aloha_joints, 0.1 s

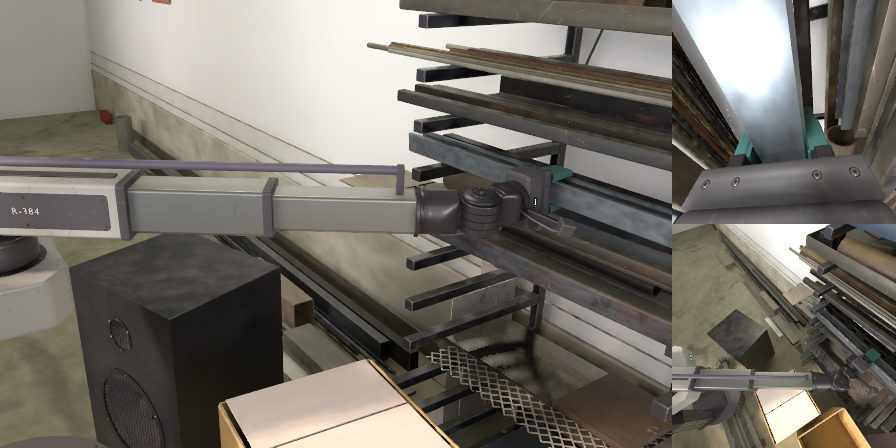R joints 35 209 209 98 -36 -6, 904 -471 898, 100 0 8, 8 0 -100, 41. Torso joints 415. Camera 4 -1178 1256, 49 79 -37, 85 -53 1
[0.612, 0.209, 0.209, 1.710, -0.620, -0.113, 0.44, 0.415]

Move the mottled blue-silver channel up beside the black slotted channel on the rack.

[0.600, 0.215, 0.215, 1.673, -0.606, -0.079, 0.01, 0.416]
